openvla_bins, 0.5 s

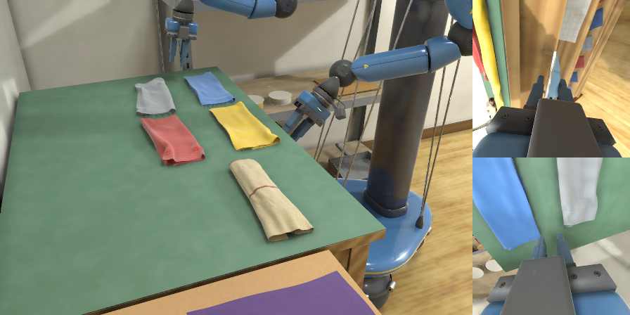R -190 -316 1413, -18 88 45, -94 -2 -35, 24. L 148 -63 1233, -65 75 14, 67 47 57, 30. Base. Camera 1312, -2 -86 -50

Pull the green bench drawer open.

128 128 128 128 128 128 65 121 135 130 128 128 128 82 128 128 128
